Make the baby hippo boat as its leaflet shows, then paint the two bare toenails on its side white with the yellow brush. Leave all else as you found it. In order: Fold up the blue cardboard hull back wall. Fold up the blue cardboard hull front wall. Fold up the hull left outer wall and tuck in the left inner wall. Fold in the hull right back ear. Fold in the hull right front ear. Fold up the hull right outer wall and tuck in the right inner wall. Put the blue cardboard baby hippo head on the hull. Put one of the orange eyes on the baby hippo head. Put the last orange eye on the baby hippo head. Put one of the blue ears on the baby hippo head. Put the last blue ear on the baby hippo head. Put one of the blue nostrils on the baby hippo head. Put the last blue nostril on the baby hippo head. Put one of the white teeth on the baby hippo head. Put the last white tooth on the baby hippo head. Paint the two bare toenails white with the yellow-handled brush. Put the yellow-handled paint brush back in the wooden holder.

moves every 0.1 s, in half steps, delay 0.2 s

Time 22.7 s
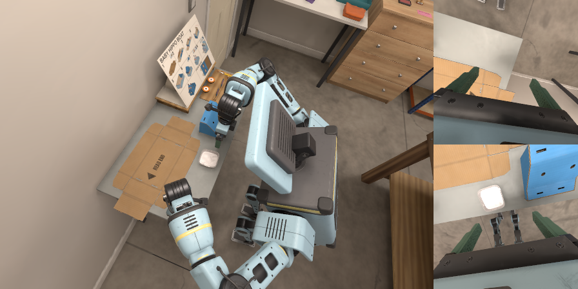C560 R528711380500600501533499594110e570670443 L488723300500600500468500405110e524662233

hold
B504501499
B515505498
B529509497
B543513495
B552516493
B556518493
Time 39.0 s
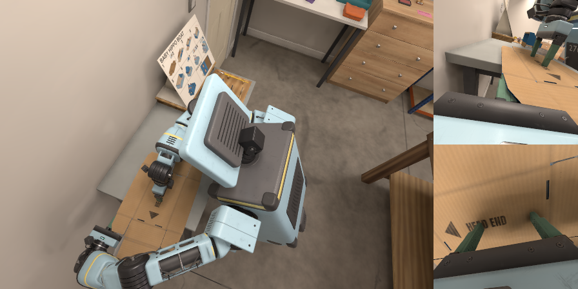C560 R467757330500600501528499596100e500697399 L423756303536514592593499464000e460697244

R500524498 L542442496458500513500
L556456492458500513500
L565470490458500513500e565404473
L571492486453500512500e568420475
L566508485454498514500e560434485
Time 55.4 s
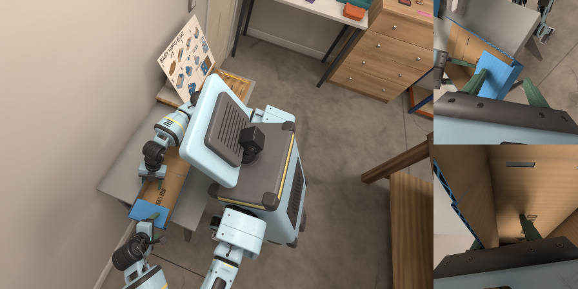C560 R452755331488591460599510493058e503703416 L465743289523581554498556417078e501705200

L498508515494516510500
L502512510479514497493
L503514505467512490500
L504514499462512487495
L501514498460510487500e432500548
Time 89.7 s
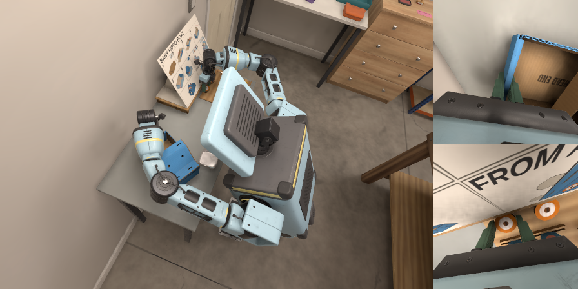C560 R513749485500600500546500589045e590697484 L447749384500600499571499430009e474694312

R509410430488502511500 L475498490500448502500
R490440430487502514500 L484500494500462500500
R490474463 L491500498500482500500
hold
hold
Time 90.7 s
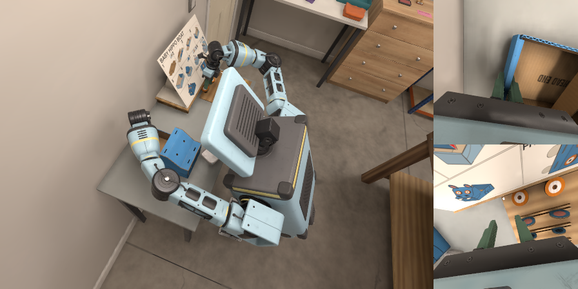C560 R514731473492599493547510588032e593694484 L439749383500600499594500467009e475694315

R497544550508500492500 L481500489500446500500
R500540531505500495500 L496498486500446500500
R499534511 L508498483502446499500
R498522501 L518498483502448499500
R500510500 L527500483499446498500
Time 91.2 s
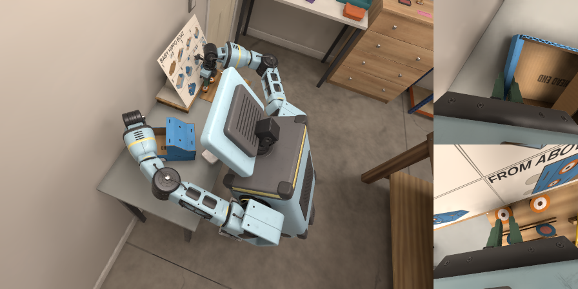C560 R513742485500600500546500589015e590696484 L435748381500600499599501516009e475695315

L535500485499446498500
L540502486500448498500
L529502491501464498500
L511500495
L502498499500498500500
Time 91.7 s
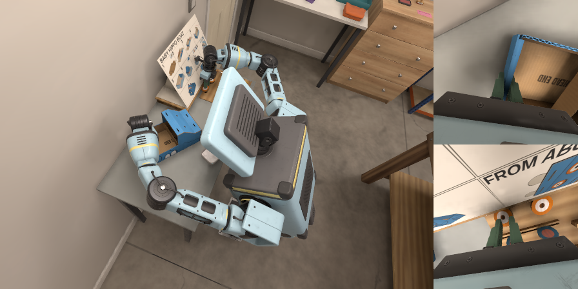C560 R513744485500600500546500589015e590697484 L443749376500600499580500560009e472692306

hold
hold
R500502500 L500500500
R500506500
R500510500
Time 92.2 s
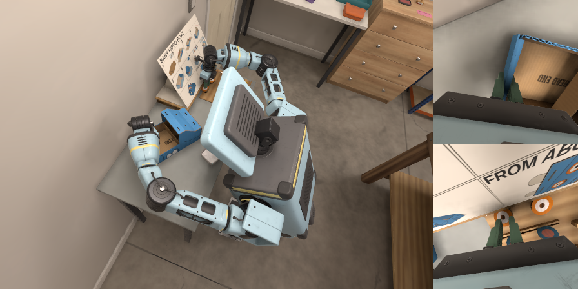C560 R513744485500600500546500589015e590697484 L444749376500600499578501562009e472692305

R500510500
R500510500
R499512498
R500512500
R500510500
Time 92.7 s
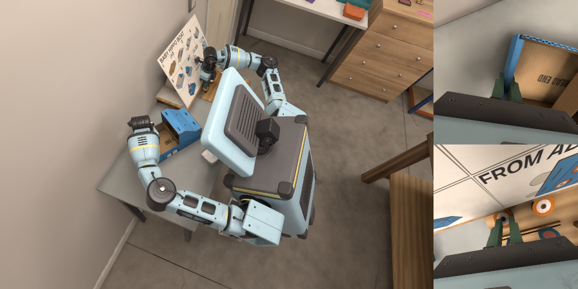C560 R513747485500600500546500589015e590698484 L444749376500600499578500562009e472692305

R500510500
R500510500
R500510500
R500510500
R500500500
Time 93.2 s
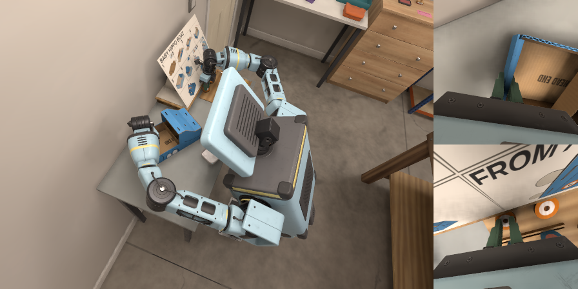C560 R513749485500600500546500589015e590699484 L444749376500600499578500562009e472692305

hold
hold
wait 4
R498496501
R496492501502500499540
R496492501502500499540
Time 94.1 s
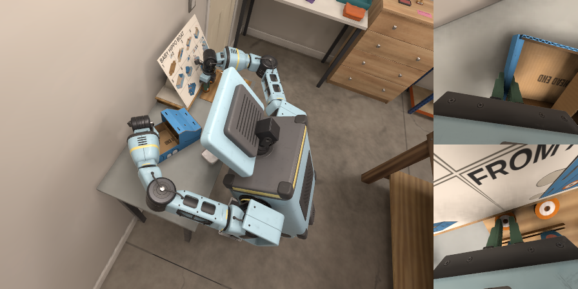C560 R513750485500600500546500589015e590699484 L444749376500600499578500562009e472692305

R500496500500500500540
R500500500500500500527
hold
R500500500
R500502500
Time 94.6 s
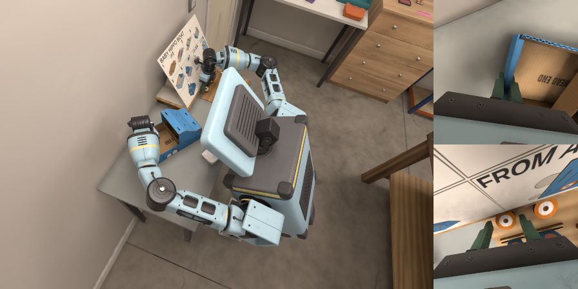C560 R513748485500600500546499589062e589699484 L444749376500600499578500562009e472692305

R500510500
R500518500500500500479
R500514500
R500506500
hold
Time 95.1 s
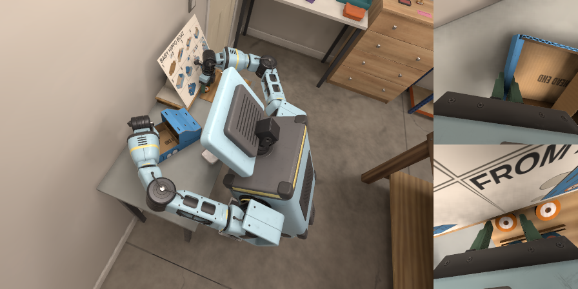C560 R513751485500600501546499589051e589699484 L444749376500600499578500562009e472692305

R500502500501500502500
R502498499503500510500
R502494501507500519500
R504490499508500523500
R506486498508500523500
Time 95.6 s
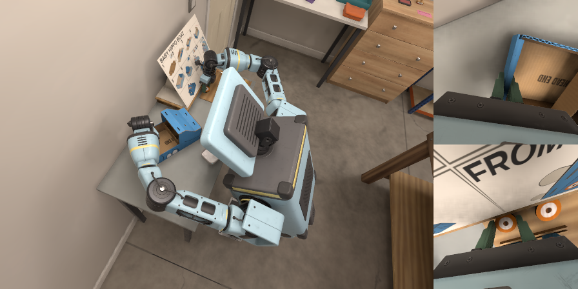C560 R513751485496600502546500589044e591700485 L444749376500600499578500562009e472692305

R508480498506500517500
R511468495
R513444480496500499500
R510424460490500492500
R497418431484500500500
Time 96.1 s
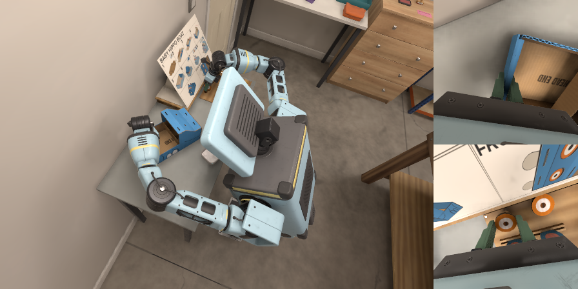C560 R515745484481598507546502589044e601701485 L444749376500600499578500562009e472692305

R480422406480500509500e479474497
R472428393479500516500e481472497
R469434388478500518500
R468442384476500519500
R466448383476500519500
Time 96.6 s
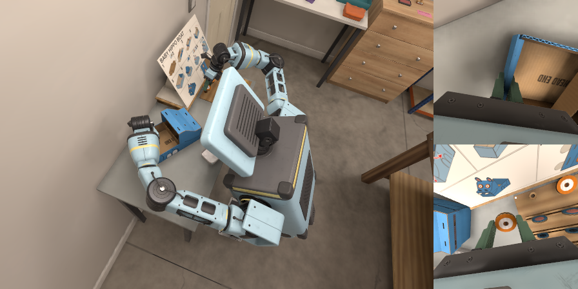C560 R511724462475596492545519587044e597694484 L444749376500600499578501562009e472692305

R465456379474500519500e466484494
R466464375474500519500e467482494
R466474375474502521500e463488493
R463484373473502522500e459492492
R462498378474500521500e454496491
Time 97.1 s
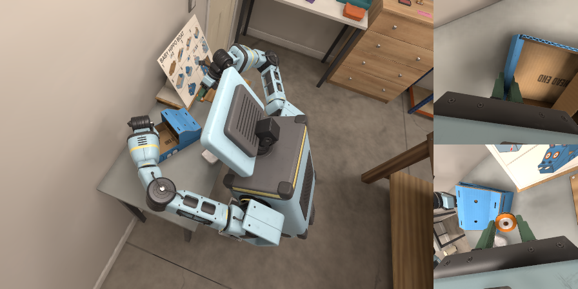C560 R502712429458586472540545580044e588690483 L444749376500600499578500562009e472692305

R461510390476500519500e452500490
R461528419485500512500
R462540448
R475530475
R490512494
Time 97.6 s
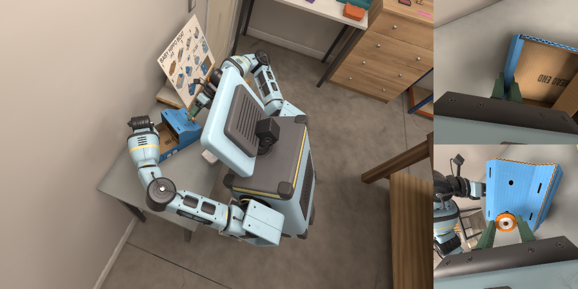C560 R491715401446573458532564570044e572689479 L444749376500600499578500562009e472692305

hold
hold
R497506505497492490500
R496508509495486483500
R498506507495490487500
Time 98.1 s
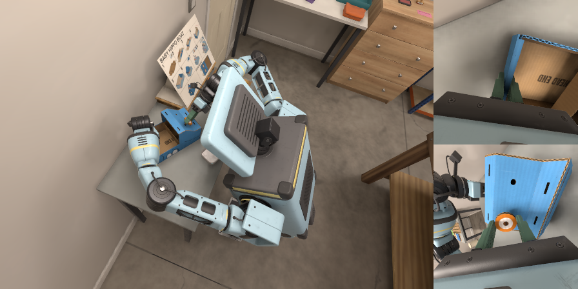C560 R490717400447573457532564570044e571690479 L444749376500600499578501562009e472692305

R500502502
hold
hold
hold
R498504499
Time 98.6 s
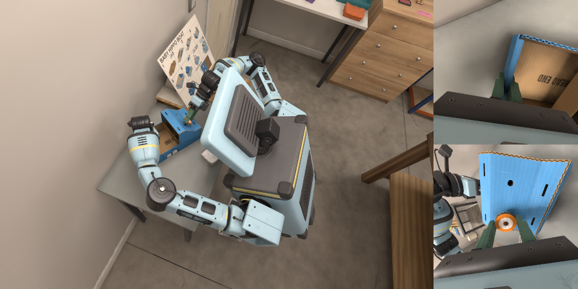C560 R489718401455576452533564570044e570691479 L444749376500600499578500562009e472692305

R495506495
R492508494
R493508496
R495510495
R495510495
R495508495
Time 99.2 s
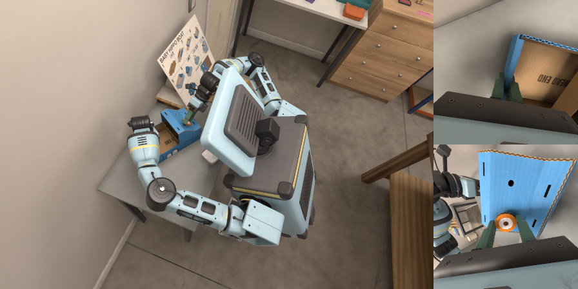C560 R488720400455575452533564570044e568692478 L444749376500600499578500562009e472692305

R493508496
R493508496
R495508495
hold
R497506497
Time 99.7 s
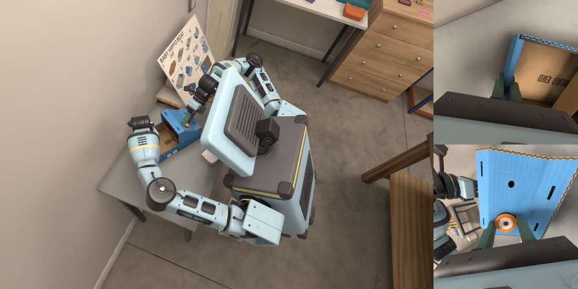C560 R486722399455576452533564570044e566692478 L444749376500600499578500562009e472692305

hold
hold
R499506498500500500514
hold
hold
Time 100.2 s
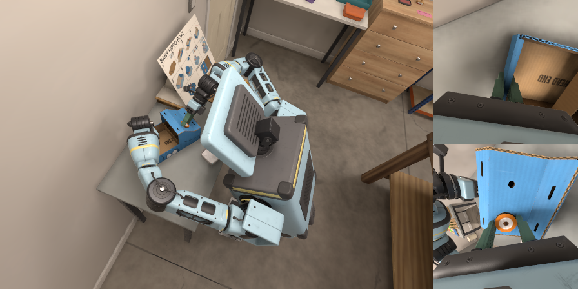C560 R486722399455576452533564570044e566692478 L444749376500600499578501562009e472692305

R498506501
R501502504
R517478525
R534454553503500497500e550486516
R544460590510500491500e563488519
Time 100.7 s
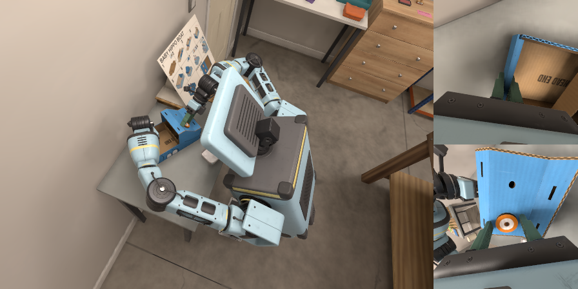C560 R486722400455576452533563570058e566692478 L444749376500600499578500562009e472692305

R543484617517500485500e565496518
R541502634520500482500e562500515
R540512638520500480500
R541518636522500480500
R541522636522502480504
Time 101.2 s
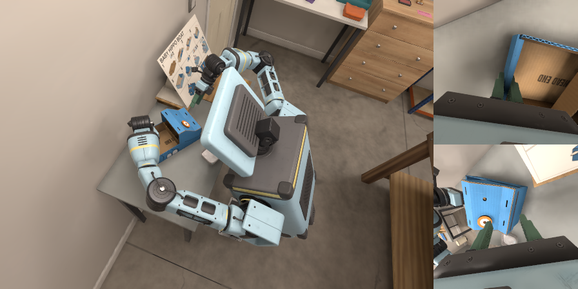C560 R497716428464585462540551577058e581691482 L444749376500600499578500562009e472692305

R540528638522502480500
R539534636522500480500e526508504
R539540635522500480500e523504502
R539544635522502480500e517506502
R538550633520502480500e509508502
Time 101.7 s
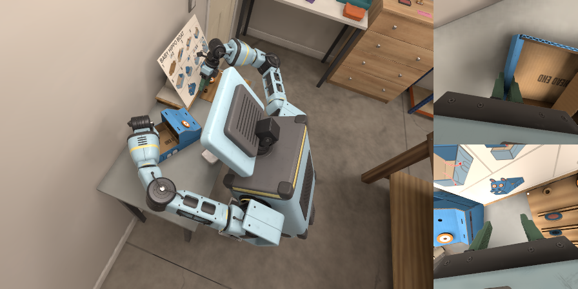C560 R508723464480596479547528584062e591694484 L444749376500600499578501562009e472692305

R538554631520502480500
R537558629520502482500
R535558619520502482500
R521538575513500488500
R507514527
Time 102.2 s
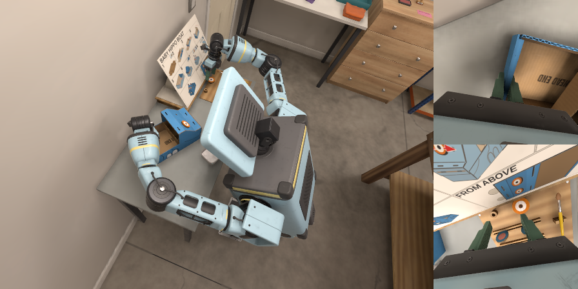C560 R519738502498600498551503586062e594698485 L444749376500600499578500562009e472692305

hold
hold
R500522500
R500544500
R501554502
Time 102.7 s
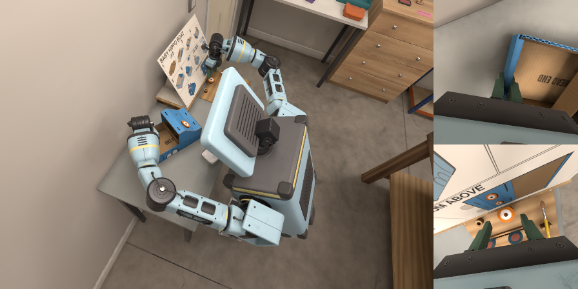C560 R520740505500600500551500586062e594698485 L444749376500600499578500562009e472692305

R501548502500500500479
R500530500
hold
hold
R500500500501500502500
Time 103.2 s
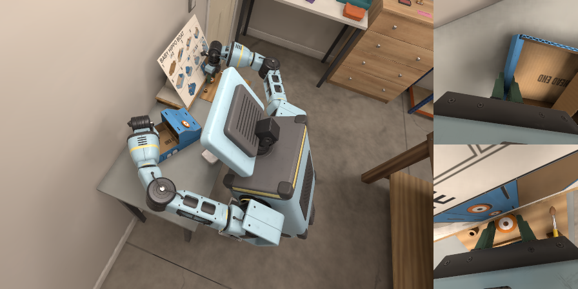C560 R520751505500600500551500586045e595701485 L444749376500600499578500562009e472692305

R502498499504500509500
R502494499506502517500
R502490499508500523500
R504486499508500523500
R508480498506500517500
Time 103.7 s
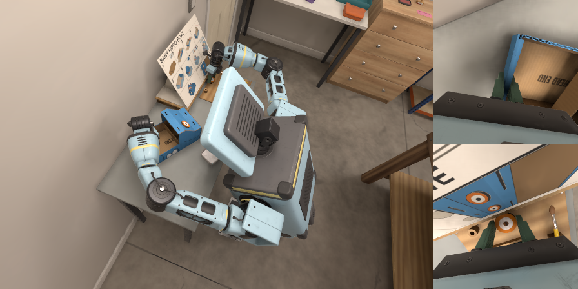C560 R521750505492600504551501586044e599702485 L444749376500600499578500562009e472692305

R509468494502500508500
R509444477496500499500
R503420454490500494500e485476500
R480414424485498500500e475470498
R458420401482498511500
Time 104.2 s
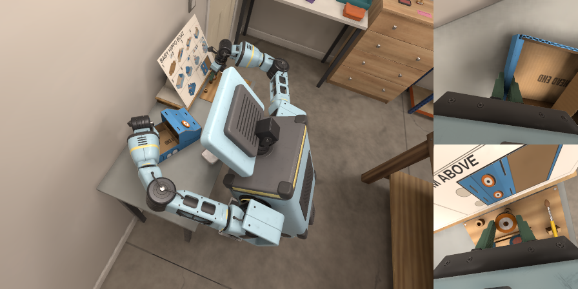C560 R522740501482598505551505586044e607702485 L444749376500600499578500562009e472692305

R447430390479498516500
R443434383478498518500
R440442379478498518500
R439448377476498521500
R437458376476498521500e462480495
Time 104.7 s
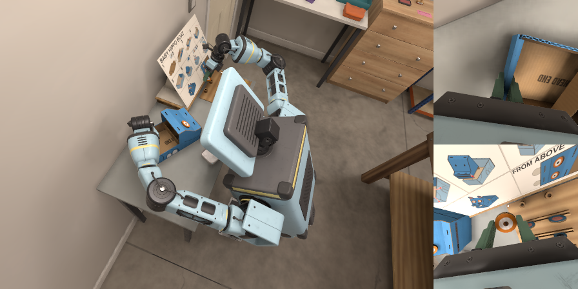C560 R510720474471595489548525584044e599696484 L444749376500600499578501562009e472692305

R436468374476498521500
R436476372476498521500
R434486372474498521500
R435496376475498523500e448500491
R437510384478498520500e448500489
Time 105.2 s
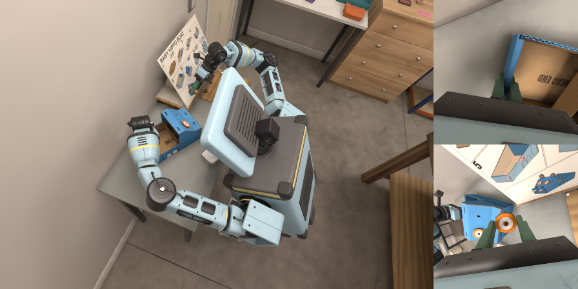C560 R493711440455584469540550577044e587691483 L444749376500600499578500562009e472692305

R444530411485500514500
R452546442493500506500
R471532475
R488514493
hold
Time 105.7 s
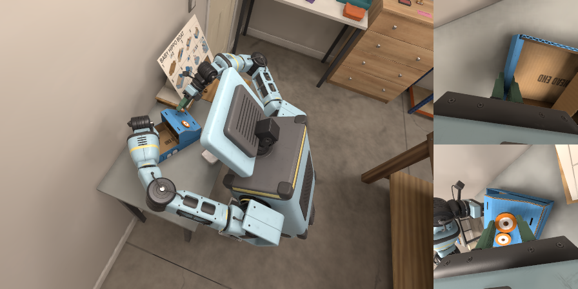C560 R479717416446573458533564570044e573692480 L444749376500600499578500562009e472692305

hold
hold
R498504501499498496500
R498508499498496494500
R495508497498496494500
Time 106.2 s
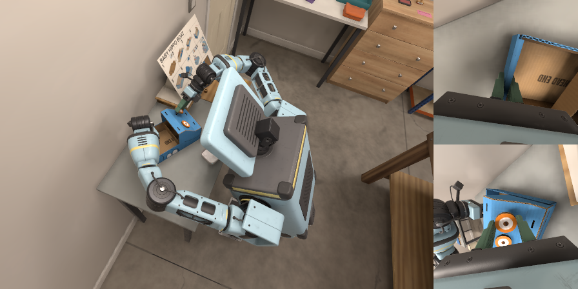C560 R478718416446573458533564570044e571693480 L444749376500600499578500562009e472692305

R493508496
R493508496
R495508495
R495508495
R495508495
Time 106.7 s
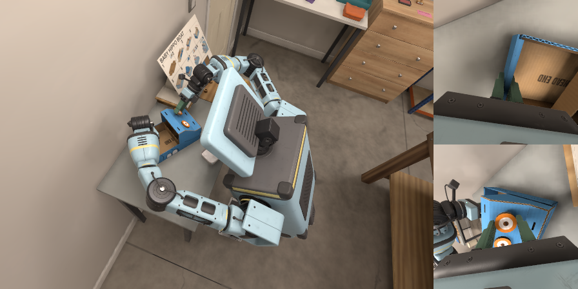C560 R476720415450575457533563570044e568694479 L444749376500600499578500562009e472692305

R493508496
R493508496
R495508495
R495508495
hold
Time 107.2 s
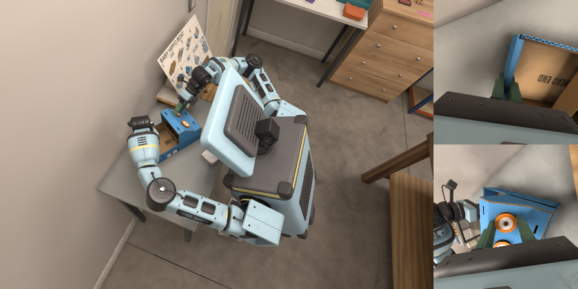C560 R475722414449575457533563570044e567694478 L444749376500600499578500562009e472692305

hold
hold
R500500500500500500500
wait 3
R500500500500500500514
hold
hold
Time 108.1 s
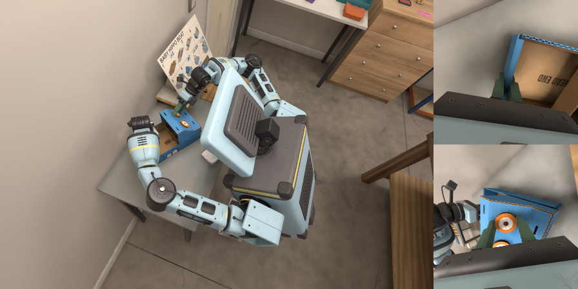C560 R474722414449575457533563570044e566694478 L444749376500600499578500562009e472692305

hold
R508492506
R526470520
R546458544503508495500
R566472570511534485500
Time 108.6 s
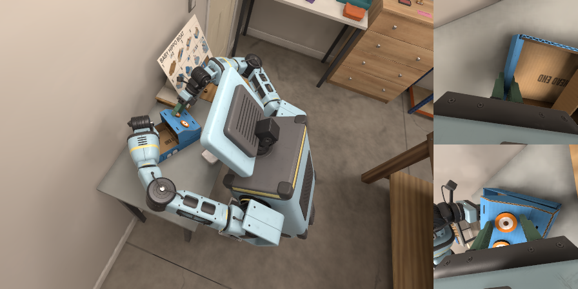C560 R475722414449575457533563570058e567694478 L444749376500600499578500562009e472692305

R574494588514554476500
R578506595515564469500e560476509
R581516599512566466467e558482508
R582524601507566465500e551496507
R582532601503566464500e545508507
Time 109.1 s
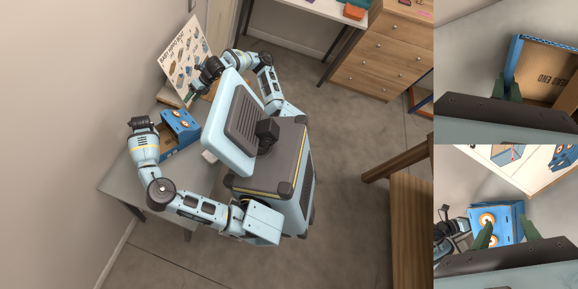C560 R492717433451585481564550558058e582690482 L444749376500600499578501562009e472692305

R581536599499566465500e545508505
R579542597497564466500
R576546594493562467500
R573552591488560468500
R572556589486558471500
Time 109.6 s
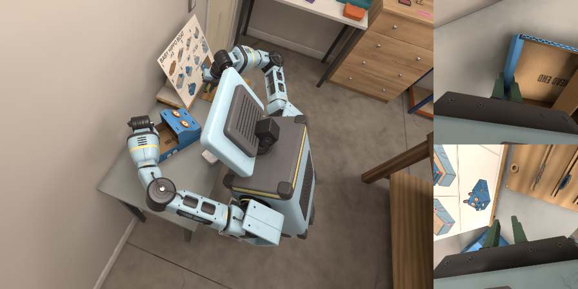C560 R516726462480598506598520503025e598693484 L444749376500600499578500562009e472692305

R560548573488548478500
R533526539493526487500
hold
R498500499502500499500
hold
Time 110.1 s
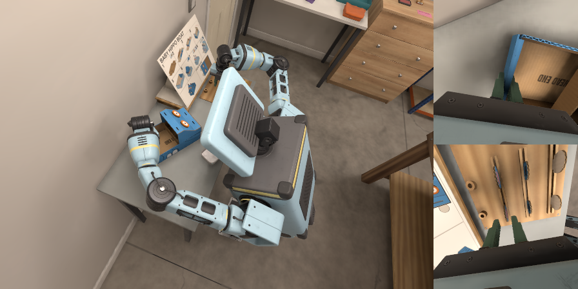C560 R530736479500600499593500464025e605698484 L444749376500600499578501562009e472692305

hold
R500522500
R498544501
R498554501
R500552500500500500475
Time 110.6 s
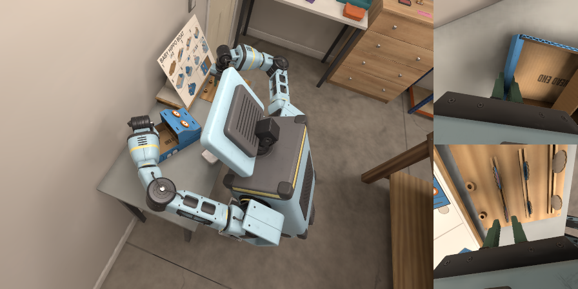C560 R529738479500600500593500464025e605698484 L444749376500600499578500562009e472692305

R500532500
R500510500
hold
R499494498
R497464495500498500500
